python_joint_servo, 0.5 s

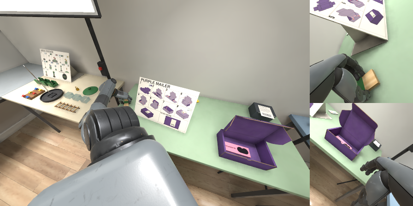R joints 17 53 -10 106 72 -72 -23, 572 -293 172, 0 0 -100, 68 73 0, 96, tips 17 -10 123, 29 104 124, 6 104 125, -18 103 121. L joints -26 42 55 64 83 -75 -89, 163 751 18, 7 16 -98, -96 28 -3, 34, tips 17 -21 123, 26 -72 124, 6 -72 124, -13 -40 60. Torso joints 654. Base. Head 62 46. Camera 88 71 670, 33 61 -72, 88 -47 0
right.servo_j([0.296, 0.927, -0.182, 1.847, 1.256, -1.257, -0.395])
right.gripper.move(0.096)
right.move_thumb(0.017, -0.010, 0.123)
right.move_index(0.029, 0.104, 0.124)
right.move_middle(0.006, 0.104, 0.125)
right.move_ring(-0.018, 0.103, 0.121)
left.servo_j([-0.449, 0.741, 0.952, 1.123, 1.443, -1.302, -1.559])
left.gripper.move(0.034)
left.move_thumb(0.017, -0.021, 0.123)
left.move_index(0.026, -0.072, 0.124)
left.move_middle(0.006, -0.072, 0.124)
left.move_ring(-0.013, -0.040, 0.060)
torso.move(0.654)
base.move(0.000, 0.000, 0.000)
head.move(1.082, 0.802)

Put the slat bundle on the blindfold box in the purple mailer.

right.servo_j([0.295, 0.928, -0.180, 1.848, 1.258, -1.257, -0.396])
right.gripper.move(0.095)
right.move_ring(-0.017, 0.104, 0.121)
left.servo_j([-0.556, 0.681, 1.007, 1.347, 1.453, -1.344, -1.440])
left.gripper.move(0.015)
left.move_thumb(0.018, -0.040, 0.119)
left.move_index(0.026, -0.062, 0.123)
left.move_middle(0.006, -0.059, 0.121)
left.move_ring(-0.013, -0.041, 0.057)
